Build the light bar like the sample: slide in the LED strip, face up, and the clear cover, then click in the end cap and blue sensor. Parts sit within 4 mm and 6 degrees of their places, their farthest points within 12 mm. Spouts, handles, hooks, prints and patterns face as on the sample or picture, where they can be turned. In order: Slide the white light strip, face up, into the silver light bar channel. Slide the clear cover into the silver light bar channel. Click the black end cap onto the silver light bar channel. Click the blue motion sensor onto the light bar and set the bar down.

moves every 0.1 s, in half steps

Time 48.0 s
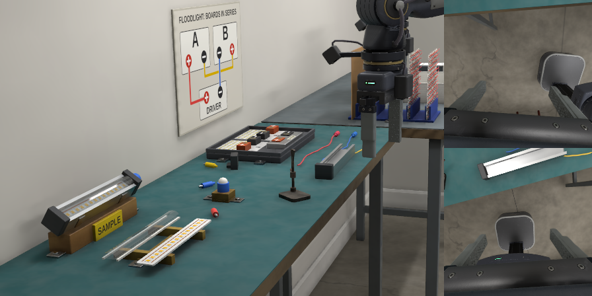C513 R603572703500600500554500584110e679504688 L562573548500600500554500584110e636504571

R504498501 L504498499
B504499501
B513498505
R500500502 L501498504 B526496511
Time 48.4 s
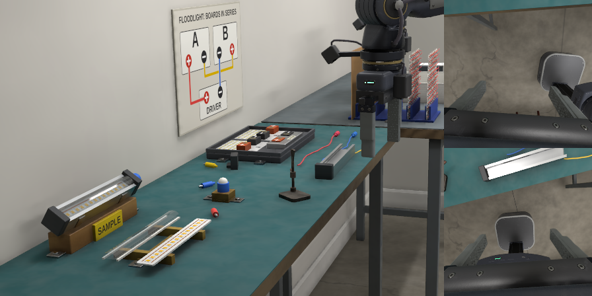C513 R600572704500600500553500585110e677504689 L561573548500600500553500585110e635504572

B539494515
B549492518
B556491521
B560491524
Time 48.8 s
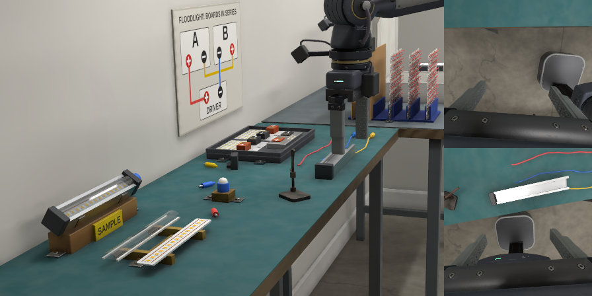C513 R582572713500600500549500587110e658504702 L550573555500600500549500587110e622504583

B560491524
B560491524
B555492521
B547493518
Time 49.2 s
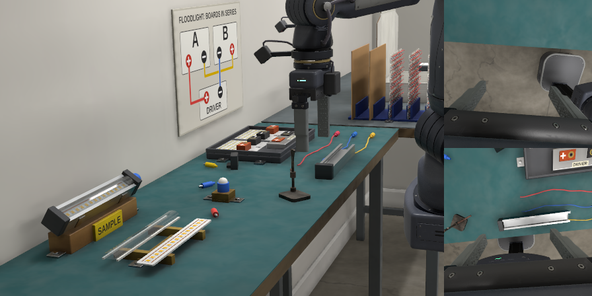C513 R553573723500600500542500591110e634504717 L534573564500600500542500591110e606504595

B537494514
R506498499 B524496510
B511498505
hold
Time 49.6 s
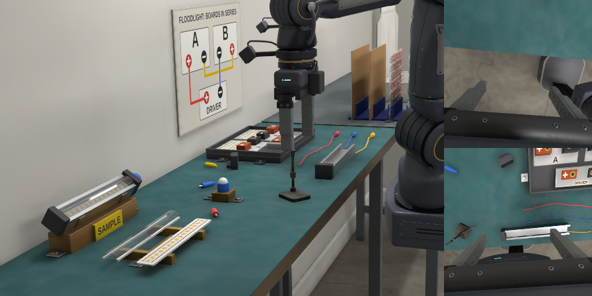C513 R544573725500600500540500592110e623503723 L529573566500600500540500592110e599504601

hold
hold
hold
hold
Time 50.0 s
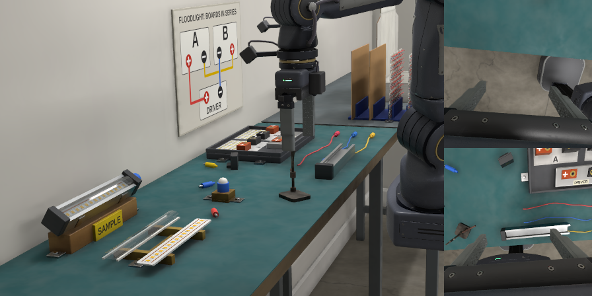C513 R545572725500600500540500592110e622504723 L529573566500600500540500592110e599504601

hold
hold
R511512504503520508460 L477512510501478508460
R518528509508542513460 L446528519504456513460
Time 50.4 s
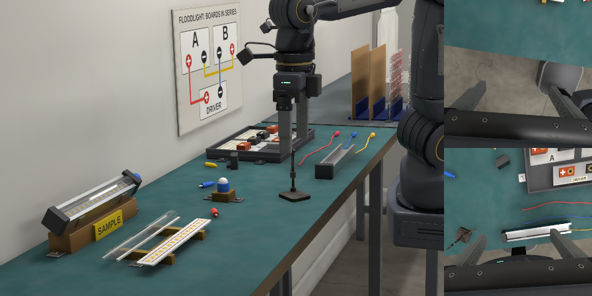C513 R546575726497600502549500587109e624503723 L526575567497600501529500596110e598504600

R527540514513560518460 L423542525503440520460
R531546517517572519462 L411548527502428526460
R536548520519576519500 L409548527499424529461
R538550520523578516500 L407550523494422527500
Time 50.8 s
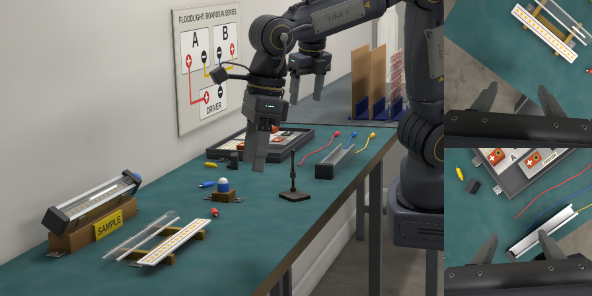C513 R552585730489597519586500550070e632501720 L506586572480598495477501597063e591506598

R540548520526578512500e497502432 L407550523492422526500
R540546520528576508500e482510414 L409548523488424524500
R546552521527576504500e466518406 L411550523485426523500e415524514
R552558522527574502500 L414552520483428521500
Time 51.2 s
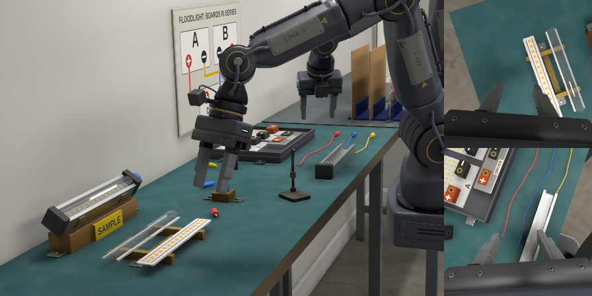C513 R561596734502591542600499496065e629503703 L486597576474592472428500569052e576510598

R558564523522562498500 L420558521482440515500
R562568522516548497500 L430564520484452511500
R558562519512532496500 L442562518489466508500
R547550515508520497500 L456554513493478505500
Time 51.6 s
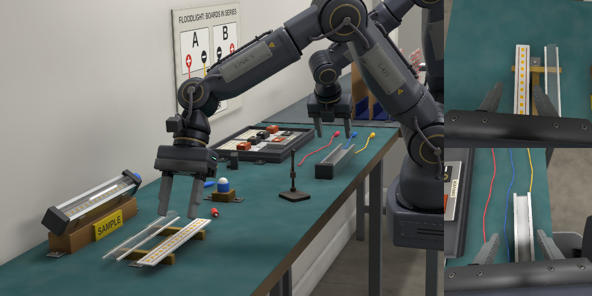C513 R573610738519585549593500464065e619510689 L472611580480587456410501543052e554520606

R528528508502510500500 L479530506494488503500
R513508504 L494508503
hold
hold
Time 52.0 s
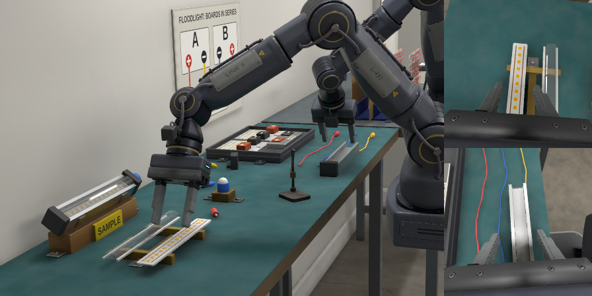C513 R575612739520585549592500462065e618511688 L470614580481586454408501540052e549524609

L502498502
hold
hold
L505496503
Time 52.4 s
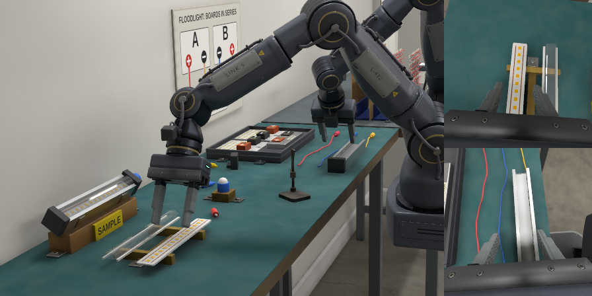C513 R575612739520585549592500462065e618511688 L470614581481586454408501540052e549524609

hold
L504496501
hold
hold
R520500523 L504522497
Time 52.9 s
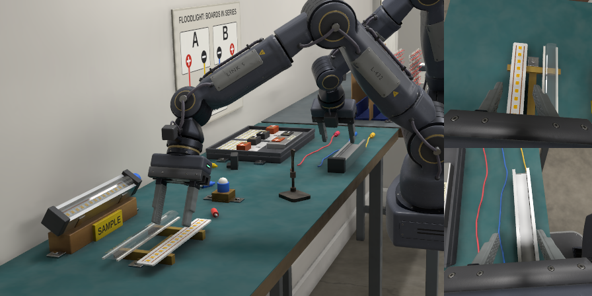C513 R575612739520585549592500462065e618511688 L470614581481586454408501540052e549523609

R538500546 L504546497
R549506563 L504546499
R551516567500502500500 L502532500
R538540548 L502518500
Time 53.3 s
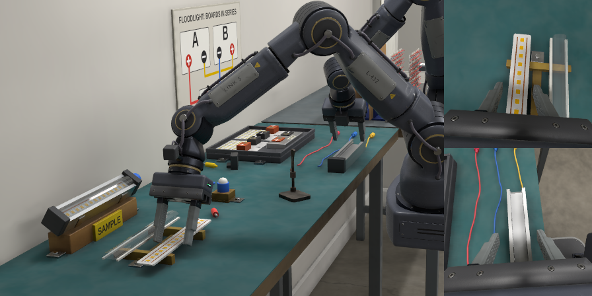C513 R585615752521585548592500461065e619508694 L470623580481586454408501540052e546527610

R517560519
R507556505
R502536502
R502518500
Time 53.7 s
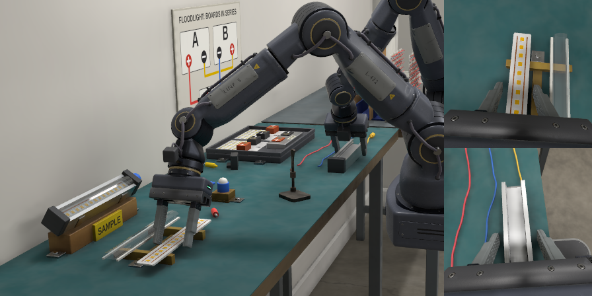C513 R586625754521585549592500461065e609513692 L470624580481586454408501540052e545527610

hold
hold
hold
R502500502500500500473 L502498502500500500480
L502500502
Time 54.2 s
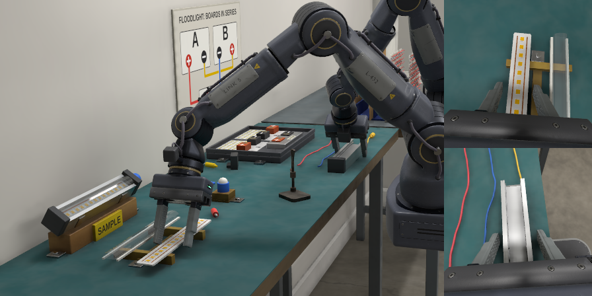C513 R586626754521585549592500461065e608514692 L470624580481586454408501540052e545527610

hold
hold
hold
hold
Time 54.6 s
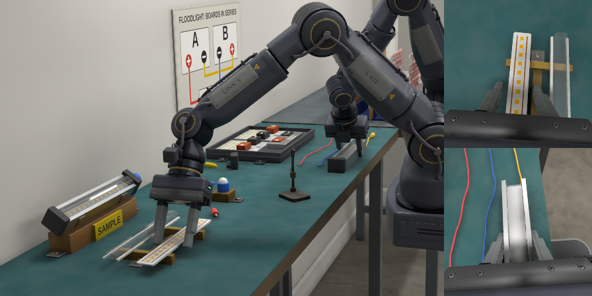C513 R586626754521585549592500461042e608514692 L470624580481587454408501540052e545527610

hold
hold
R502500502500500500494
hold
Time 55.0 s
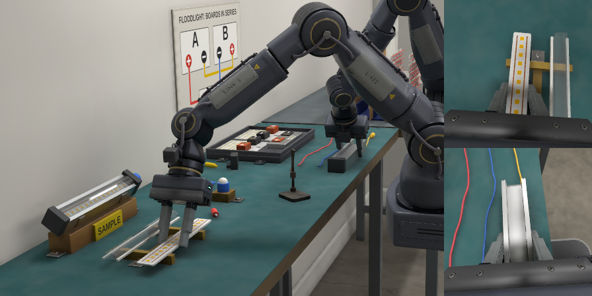C513 R586626754521585549592500461042e608514692 L470624580481587454408501540033e545527610

L502498502500500502497
hold
L502498502500500500500
hold
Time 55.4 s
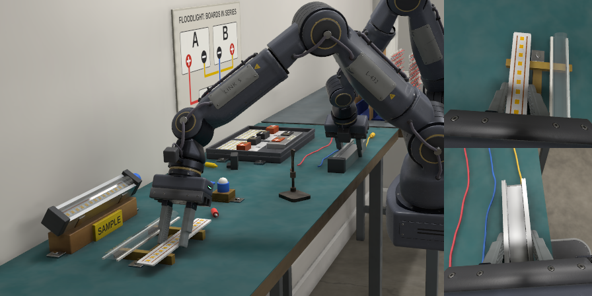C513 R586626754521585549592500461042e608514692 L470624580480587454408500540033e545527610

hold
R502480500 L502478500
R502454500 L502458502500504500500
R498428498500494502500 L503434508500516500500
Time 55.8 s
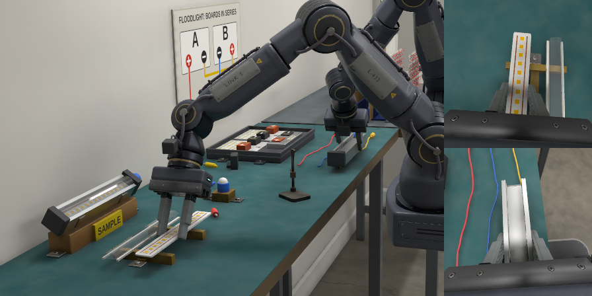C513 R586620753521585549592500461042e612511693 L470618580479587454409501542033e547525609

R489414492500486502500 L503422516502532500500
R463426472496462501500 L503440528506554497500
R436450454492436499500 L502472536509572492500
R417472441488422500500 L501490540510580488500
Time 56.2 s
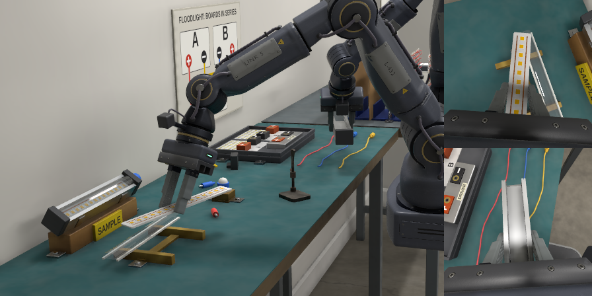C513 R575606746503587550600499496042e629504698 L470608587466590471436501577033e558518603

R414484435482416499500 L505494540510582486500
R416488431477414496500 L507494541507582483500
R420490430479416493500 L511494541505580481500
R419492428480416491500 L511494541503582483500
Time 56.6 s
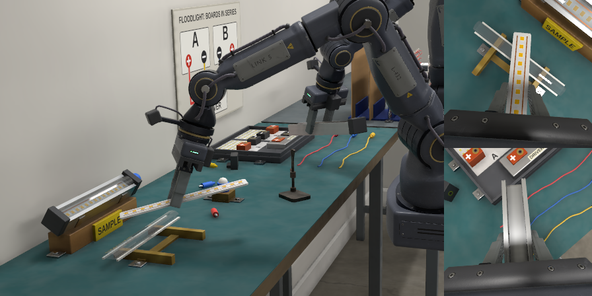C513 R557604730480593530582499558042e632502711 L471607596469595497492500600033e561519595

R421494426484416488500 L510494539500584486500e493522467
R423498426490416491500 L510494539499586492500
R423500426495414497500 L510494539500586498500
R423500426498414502500 L510492539503586504500
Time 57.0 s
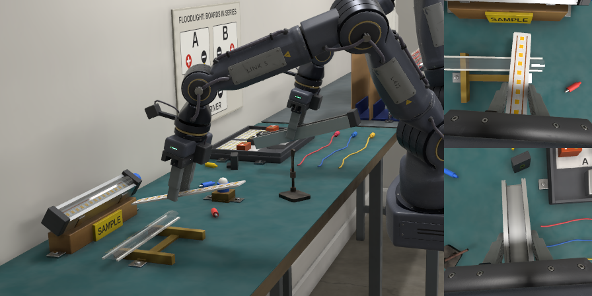C513 R539603714473596509531500595042e622504718 L473607604477596515553500585033e560523589

R425498427499416508500 L510492539505584507500
R423498424500414514500 L510490539510584511500
R423498424497414519500 L511490541516582510500
R425500423493416521500 L512492538517580507500
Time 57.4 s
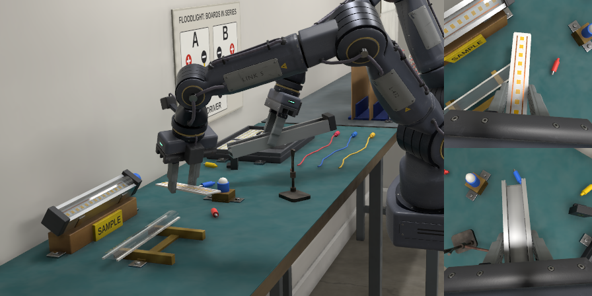C513 R524603699464593491475500597042e610508724 L474605611484593532589500545033e559528583

R425502423489414520500 L515492540519582507500
R429502425488416516500 L516490538519582503500
R431502426488418514500 L516490536514580500500
R443502436491428508500 L515494530510568500500
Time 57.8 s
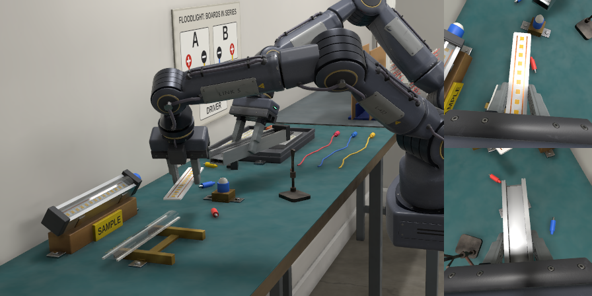C513 R506604680470586458418500557042e592522736 L477603620510587548598500479033e550539581

R458504454494444503500 L514494522504552499500
R479502473498468500500 L515494520502532500500
R497500492500490500500 L513496520
L513498516
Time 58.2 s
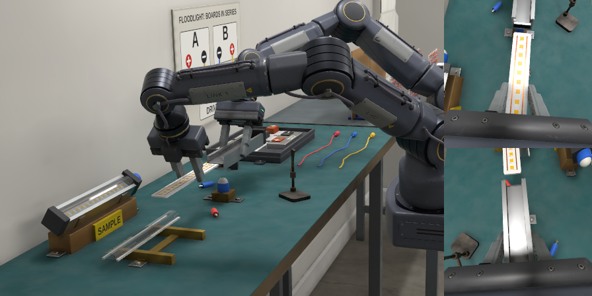C513 R502605675479585451408500540042e582532737 L479603624520586546592500460033e545543584

L508498511
L503498508
hold
hold
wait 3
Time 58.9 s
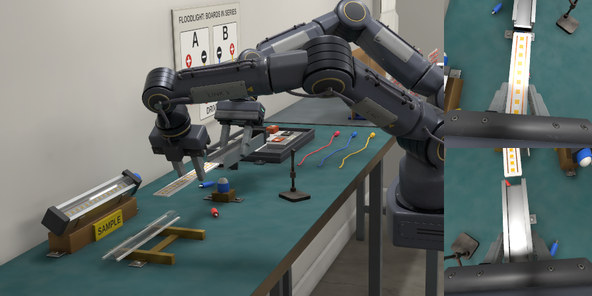C513 R502605675479585451408500540042e582532737 L480603625520586547592500461033e545542584

R504496501
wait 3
L506496509
L509496517500502500500
L511496518
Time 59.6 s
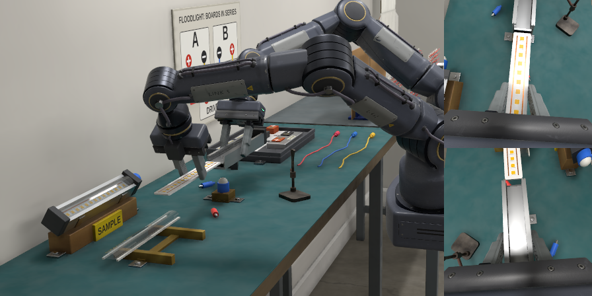C513 R502605675479585451408500540042e582532737 L480603627520586547592500460033e545542584

L510498514
L508498513
L509498515e498504498
L511498520
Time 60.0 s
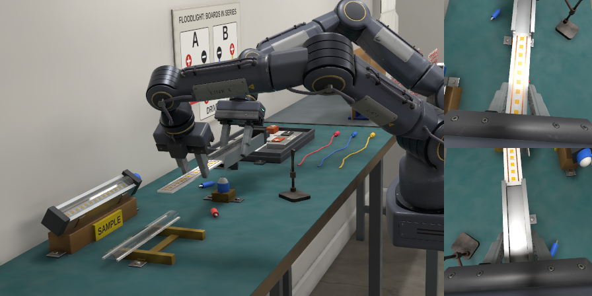C513 R502605675479585451408500540042e582532737 L482603630520586546592500460033e546541584

L511498520
L509496515
hold
hold
hold
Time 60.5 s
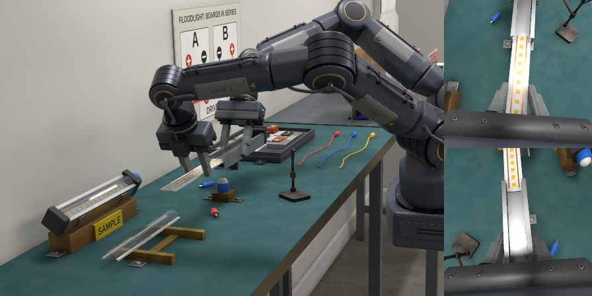C513 R502605675479585451408500540042e582532737 L483603633520586546592500460033e546540584

L513498520
L521498543
L528496558
L528498558
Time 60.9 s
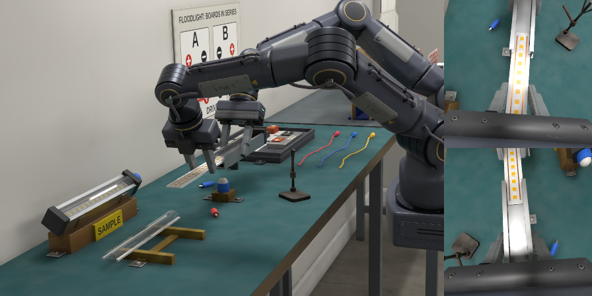C513 R502605675479585451408500540042e582532737 L486603640520586546592500460033e547538586

L527498556
L524498549
L517496528
L508498509
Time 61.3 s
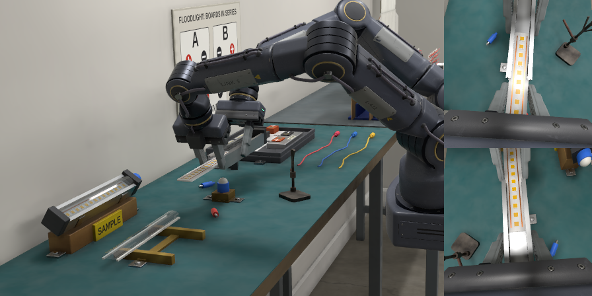C513 R502605675479585451408500540042e582532737 L491603650520586546592500460033e548536588

L502498502
hold
L504498501500500500519
hold
hold
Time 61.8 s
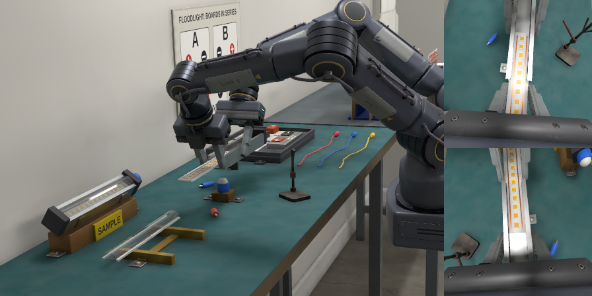C513 R502605675479585451408500540042e582532737 L491603650520586546592500460033e548536588

hold
hold
hold
L502498498
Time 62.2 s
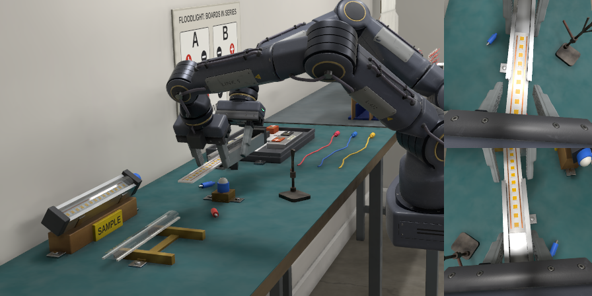C513 R502605675479585451408500540042e582532737 L491603650520586546592500460052e548536588

L496498487496500503500
L489500471490500504500
L476502443479500509500
L466504418472500513500
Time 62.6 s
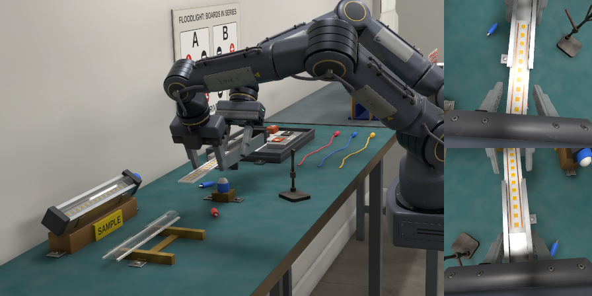C513 R502605675479585451408500540042e582532737 L488603643517590540592500460052e548535588

L460506403466500516500
L457506400464500516500
L456504396464500516500
L460502395466500516500e496502501
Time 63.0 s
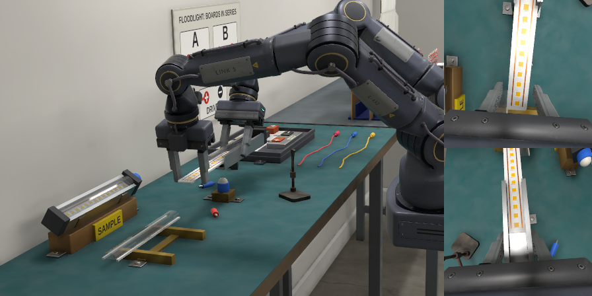C513 R502605675479585451408500540042e582532737 L478605621507599515592500460052e548533590

L482502416474500512500e505498493
L508500438481500507500
L527498469488500504500
L536496496
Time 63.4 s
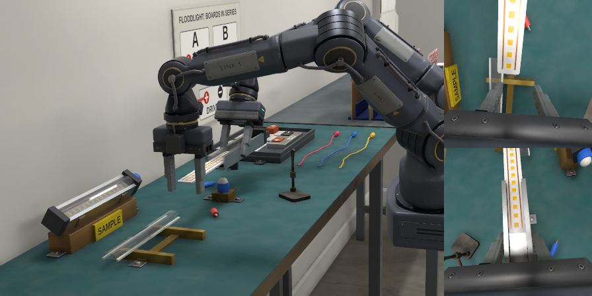C513 R502605675479585451408500540042e582532737 L478606607501600501592500460052e552531588

L533498519
L527498538
L528498558
L531498568
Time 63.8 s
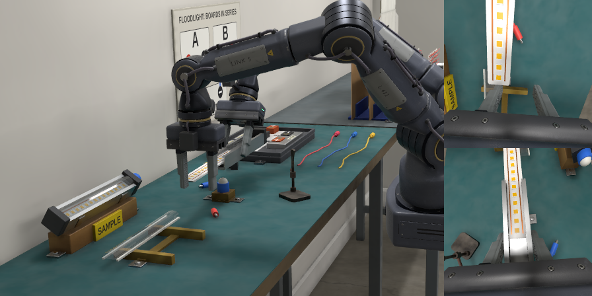C513 R502605675479585451408500540042e582532737 L484606614500600500592500460052e555527589

L536498573
L537498575
L534498573
L534496573
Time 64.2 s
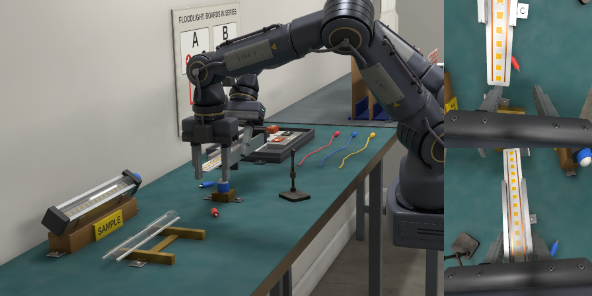C513 R502605675479585451408500540042e582532737 L491606630500600500592500460052e556524594

L534496573
L534498569e490500516
L528500558
L519498539
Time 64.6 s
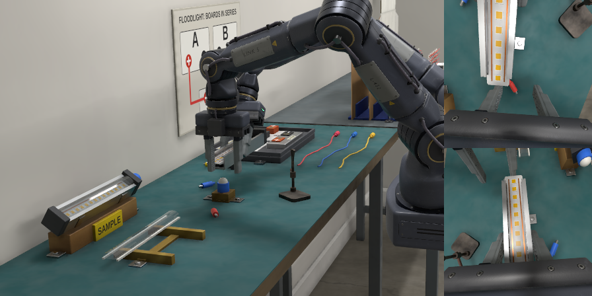C513 R502605675479585451408500540042e582532737 L497606644500600500592500460052e555523598

L515498528
L513498520
L508498513
L506496509502502500500
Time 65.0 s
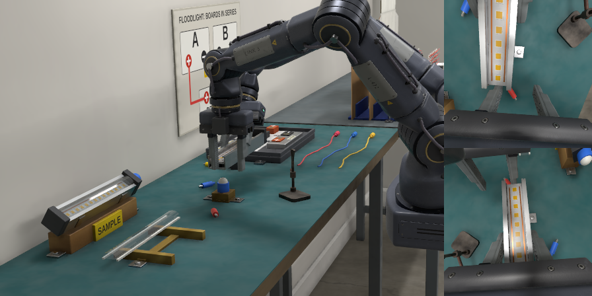C513 R502605676480585451408500539042e582532737 L499606648500600499592500461052e554523599

hold
hold
L495494481
L480492455502496500500
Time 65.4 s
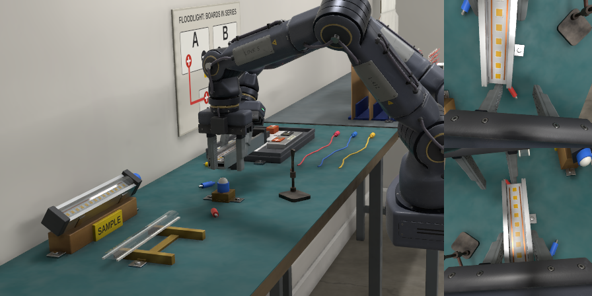C513 R502605676479585451408500540042e582532737 L497605646500600500592500461052e555522598

L466492429506472499500
L459492424510446498500
L459494436510424498500
L462496454510414500500
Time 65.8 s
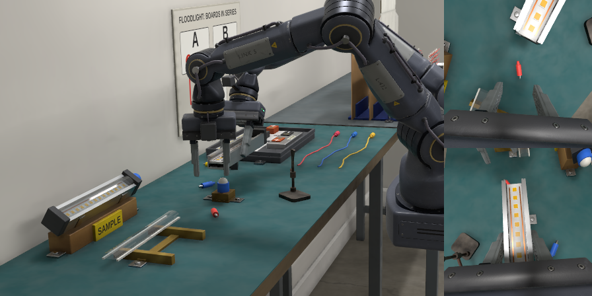C513 R502605675479585451408500540042e582532737 L488604631500600507600500504052e557523595

L465498461509408503500
L465496459507404503500
L465496459502408502500e494504501
L463498458502406502500
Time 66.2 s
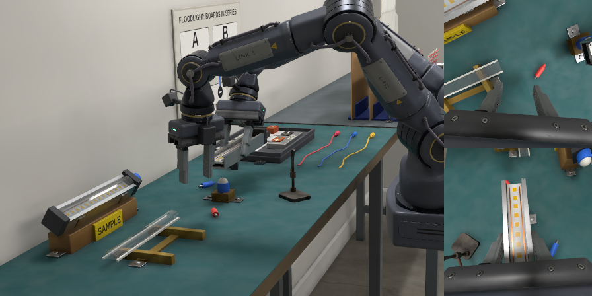C513 R502605675479585451408500540042e582532737 L480604622493599508573500568052e557523594

L465500457503406504500
L465498459501406506500
L467496459502408510500
L464496455503406516500
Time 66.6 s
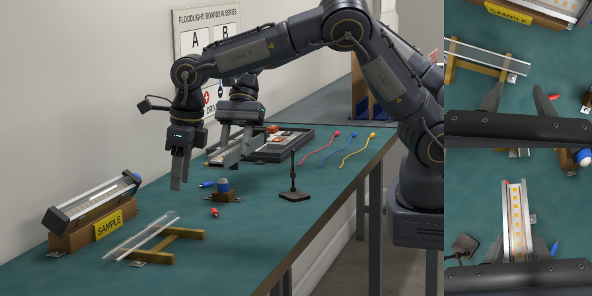C513 R502605675479585451408500540042e582532737 L472604612483599502512500599052e556523597

L464496455499410520500
L464496455496412523500
L466498455490414526500
L466500451486412527500e475508534
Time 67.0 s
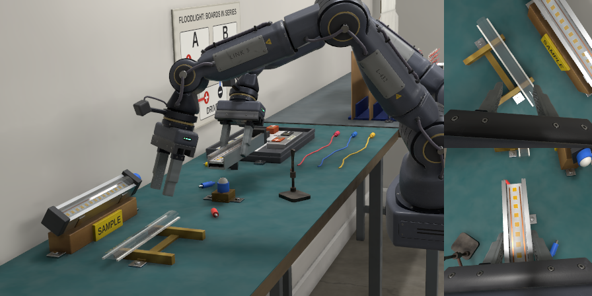C513 R502605675479585451408500540042e582532737 L464604602471594482448501586052e554521602

L463516445484416523500e454526540
L459534436483416519500
L464542443486432512500
L475538458489454506500
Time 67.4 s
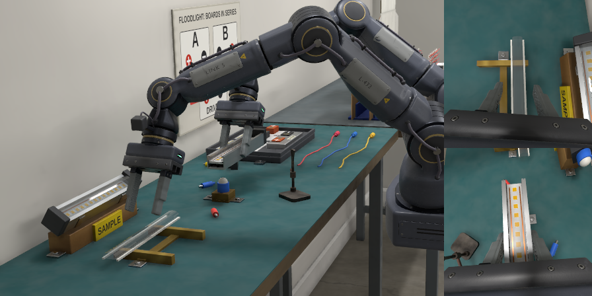C513 R502605675479585451408500540042e582532737 L455612590478587457411500546052e543529611

L488522476494476503500
L499506492498492502500
hold
hold
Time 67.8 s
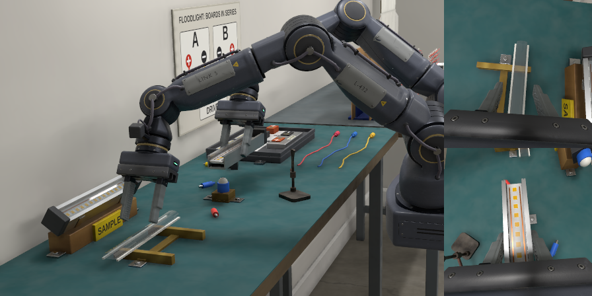C513 R502605675479585451408500540042e582531737 L454613587480587454408500539052e539534612

L500522500
L500546498
L500550498500502500500
L502534500
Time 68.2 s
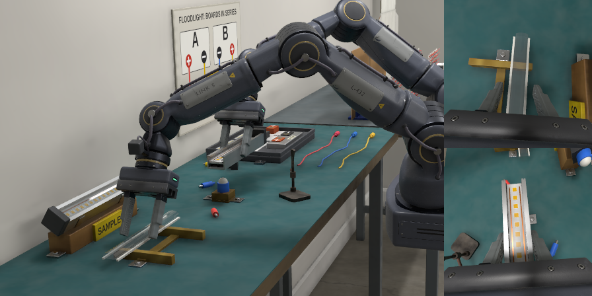C513 R502605675479585451408500540042e582532737 L453622587480587454408500540052e537537613

L504518501
hold
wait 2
L502498500500500500479
hold
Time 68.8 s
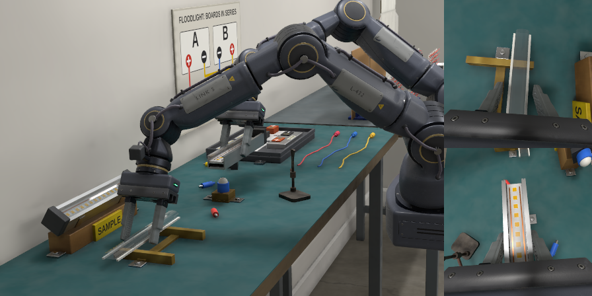C513 R502605675479585451408500540042e582532737 L453624587480587454408500540052e536538613

hold
hold
hold
hold
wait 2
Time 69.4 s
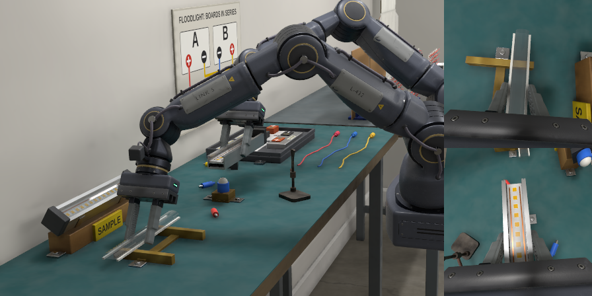C513 R502605675479585451408500540042e582532737 L453624587480587454408500540033e536538613

L504476501
L505450503500502500500
L511424506500518500500
L520414511502540500500
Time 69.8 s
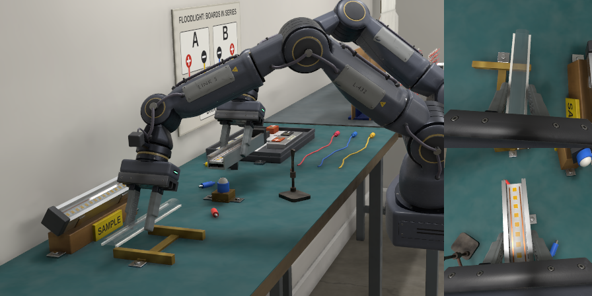C513 R502605675479585451408500540042e582532737 L454615588478587455411500545033e540533612

L533430519507564495500
L545458525511582490500
L545476529510588486500
L546482531509590482500
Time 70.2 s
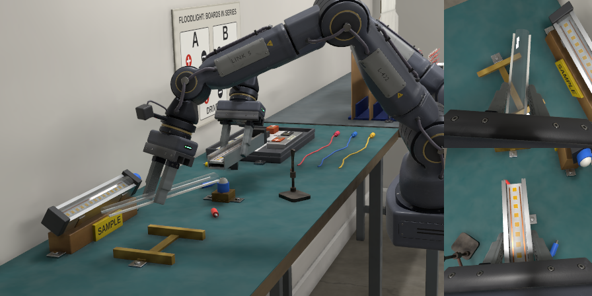C513 R502605675479585451408500540042e582532737 L462604592464591478449500586033e556521601

L542490532507588479500e530502446
L538494532505590479500
L534496533501594484500
L528496536498592490500
